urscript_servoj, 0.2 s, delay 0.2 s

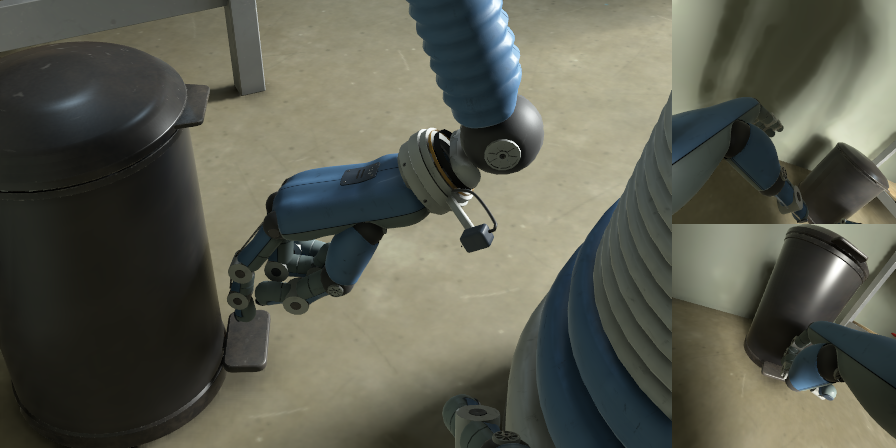R joints 40 10 16 60 8 73 7, 402 -376 78, 29 -6 -96, 81 -52 28, 0, tips 39 114 163, 37 132 200, 9 60 107, -17 48 107. L joints 56 3 6 73 -45 88 56, 481 31 324, 19 -92 -35, -98 -15 -13, 154, tips 26 17 196, 37 -167 199, 7 -168 200, -22 -169 194. Torso joints 68. Camera 608 426 841, -24 -75 -61, -94 34 -5
servoj([0.7059, 0.1811, 0.2795, 1.0541, 0.1385, 1.2698, 0.1296]) # right
rq_move(255) # right
set_thumb([0.039, 0.114, 0.163]) # right
set_index([0.037, 0.132, 0.200]) # right
set_middle([0.009, 0.060, 0.107]) # right
set_ring([-0.017, 0.048, 0.107]) # right
servoj([0.9796, 0.0521, 0.1120, 1.2713, -0.7823, 1.5320, 0.9854]) # left
rq_move(0) # left
set_thumb([0.026, 0.017, 0.196]) # left
set_index([0.037, -0.167, 0.199]) # left
set_middle([0.007, -0.168, 0.200]) # left
set_ring([-0.022, -0.169, 0.194]) # left
set_torso([0.068])

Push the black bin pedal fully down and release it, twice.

servoj([0.5914, 0.1446, 0.2893, 0.8208, 0.1542, 1.1564, 0.1139]) # right
set_thumb([0.039, 0.113, 0.163]) # right
set_middle([0.009, 0.064, 0.103]) # right
set_ring([-0.017, 0.053, 0.102]) # right
servoj([0.9778, 0.0521, 0.1119, 1.2675, -0.7839, 1.5323, 0.9882]) # left
